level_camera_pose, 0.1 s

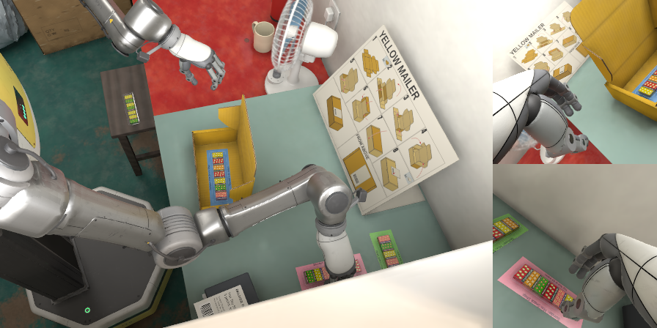R 245 973 228, -1 100 -1, 28 -1 -96, 46, tips 14 20 134, 25 82 135, 7 82 135, -11 82 131. L -84 902 719, 14 99 -3, -97 14 19, 40, tips 14 -23 134, 25 -79 135, 7 -79 135, -11 -79 131. Base. Camera 1823, 3 89 46, 100 -4 0
R561743307499600499528499404046t500500500i500500500m500500500r500500500 L479725430514599497403514519040t500500500i500500500m500500500r500500500 B500500500

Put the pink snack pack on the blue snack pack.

R566745309500600500523500403046i499500500 Lt500501500m500499500r500499500
